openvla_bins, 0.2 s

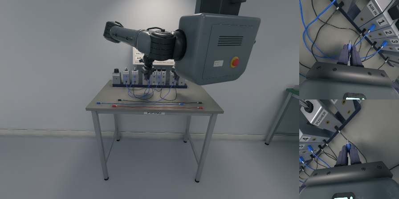R 235 -182 1213, 5 58 81, 84 42 -35, 13. L -22 -185 1214, -8 58 81, 85 -39 36, 13. Base. Camera 504, 2 -90 -44

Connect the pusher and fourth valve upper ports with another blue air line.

127 116 142 133 101 119 1 171 117 143 132 157 137 0 128 128 128
